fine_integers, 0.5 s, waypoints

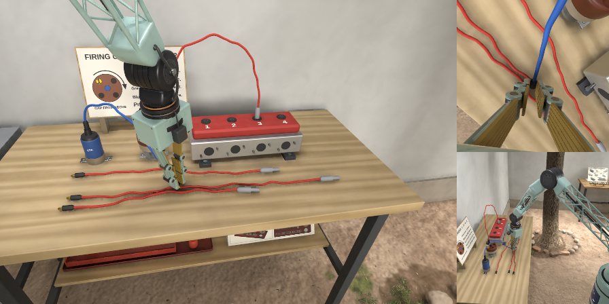R 766 -478 41, 9 -8 -99, 68 -73 12, 14. Base. Camera 149 -496 569, 80 -17 -58, -19 -98 3
76565,-47828,4103,28243,11116,901,1423,0,0,0

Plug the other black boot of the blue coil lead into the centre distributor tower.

77566,-47624,7925,28316,8526,765,0,-6,1,0
